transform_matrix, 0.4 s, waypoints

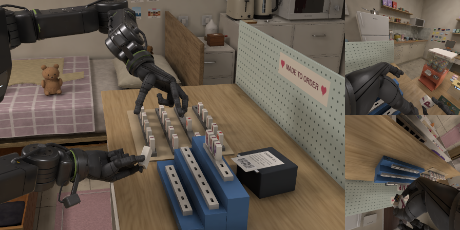R 509 -144 194, 94 22 25, 2 71 -71, 16, tips 12 19 104, 12 57 105, 5 38 53, -9 36 47, -18 35 43. L 536 -61 275, 1 -71 -70, -100 0 -2, 80, tips 12 8 104, 20 -84 106, 5 -85 105, -9 -34 55, -18 -33 50. Base. Camera 650 -930 627, -9 92 -38, 99 10 1
right matrix: 0.337 0.021 0.941 0.509 -0.670 0.708 0.224 -0.144 -0.662 -0.706 0.253 0.194; gripper: 0.016; thumb: 0.012 0.019 0.104; index: 0.012 0.057 0.105; middle: 0.005 0.038 0.053; ring: -0.009 0.036 0.047; little: -0.018 0.035 0.043
left matrix: -0.018 -1.000 0.014 0.536 -0.703 0.003 -0.711 -0.061 0.711 -0.023 -0.703 0.275; gripper: 0.080; thumb: 0.012 0.008 0.104; index: 0.020 -0.084 0.106; middle: 0.005 -0.085 0.105; ring: -0.009 -0.034 0.055; little: -0.018 -0.033 0.050
base: 0.000 0.000 0.000

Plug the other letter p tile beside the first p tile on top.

right matrix: 0.337 0.021 0.941 0.509 -0.670 0.708 0.224 -0.145 -0.662 -0.706 0.252 0.194; gripper: 0.001; thumb: 0.014 0.029 0.102; index: 0.014 0.048 0.103; middle: 0.005 0.037 0.053
left matrix: -0.019 -1.000 0.014 0.526 -0.703 0.003 -0.711 -0.100 0.711 -0.023 -0.703 0.239; gripper: 0.043; thumb: 0.012 -0.012 0.104; index: 0.020 -0.067 0.105; middle: 0.005 -0.065 0.105; ring: -0.009 -0.035 0.055; little: -0.018 -0.032 0.050
